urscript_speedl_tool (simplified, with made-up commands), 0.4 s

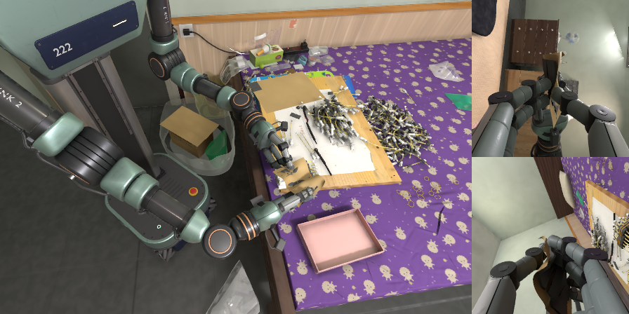R 170 527 276, 87 0 49, -17 94 29, 0, tips 0 -7 147, 12 5 147, -12 5 148. L 139 525 352, 49 8 -87, 4 -100 -7, 0, tips 0 9 145, 12 -7 146, -12 -6 146. Camera 1390, 1 81 59, 100 -1 0

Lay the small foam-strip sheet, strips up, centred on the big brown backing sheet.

right: speedl(in_tool([0.000, 0.000, 0.000, 0.00, 0.00, 0.00]), a=5)
right: rq_move(255)
right: set_thumb([0.000, 0.000, 0.000])
right: set_index([0.000, 0.000, 0.000])
right: set_middle([0.000, 0.000, 0.000])
left: speedl(in_tool([0.013, 0.000, 0.030, 0.00, 0.00, 0.00]), a=5)
left: rq_move(218)
left: set_thumb([0.000, 0.015, 0.002])
left: set_index([0.000, -0.007, 0.000])
left: set_middle([0.000, -0.007, -0.001])
